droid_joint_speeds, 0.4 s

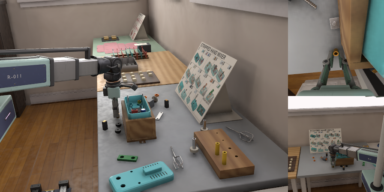R joints -42 80 90 81 0 -81 46, 512 416 23, 0 0 -100, -7 -100 0, 15. Torso joints 686. Base. Camera 493 -791 562, 12 93 -36, 99 -14 -5

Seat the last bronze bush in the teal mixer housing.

[0.00, 0.16, -0.007, -0.006, 0.00, -0.16, 0.00, 0.92, 0.000, 0.000, 0.000, 0.000]
